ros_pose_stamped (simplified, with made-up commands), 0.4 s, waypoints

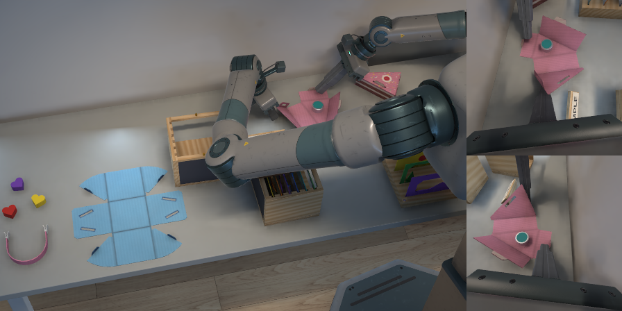R 644 44 21, 14 59 -80, 97 -23 0, 0. L 607 224 23, 3 -37 -93, -100 -6 0, 0. Base. Camera -622 918 1658, 55 -25 -79, -41 -91 0
right_pose: {position: {x: 0.6435, y: 0.0439, z: 0.0209}, orientation: {x: -0.744, y: -0.587, z: -0.250, w: 0.198}}
right_gripper: {position: 0.0000}
left_pose: {position: {x: 0.6069, y: 0.2239, z: 0.0229}, orientation: {x: 0.715, y: -0.672, z: 0.140, w: 0.130}}
left_gripper: {position: 0.0000}
base: {forward: 0.0000, left: 0.0000, turn_left: 0.000}

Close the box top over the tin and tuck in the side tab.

right_pose: {position: {x: 0.6435, y: 0.0439, z: 0.0109}, orientation: {x: -0.746, y: -0.587, z: -0.245, w: 0.195}}
left_pose: {position: {x: 0.6156, y: 0.1848, z: 0.0189}, orientation: {x: 0.716, y: -0.671, z: 0.142, w: 0.131}}
base: {forward: -0.0003, left: 0.0001, turn_left: -0.001}
